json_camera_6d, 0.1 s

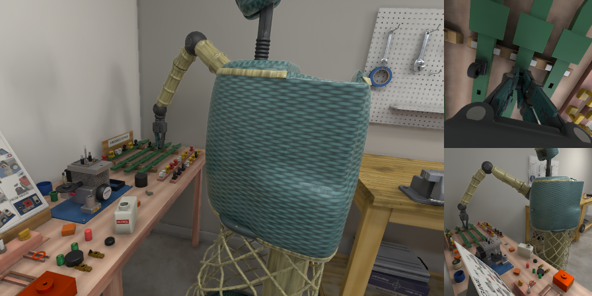R -406 -24 1546, -7 95 30, 98 13 -17, 9. Base. Camera 529, 7 -95 -29
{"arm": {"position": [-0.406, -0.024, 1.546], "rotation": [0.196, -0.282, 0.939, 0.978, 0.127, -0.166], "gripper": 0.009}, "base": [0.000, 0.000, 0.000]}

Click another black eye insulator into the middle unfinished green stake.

{"arm": {"position": [-0.407, -0.009, 1.551], "rotation": [0.196, -0.282, 0.939, 0.978, 0.127, -0.166], "gripper": 0.008}, "base": [0.000, 0.000, 0.000]}
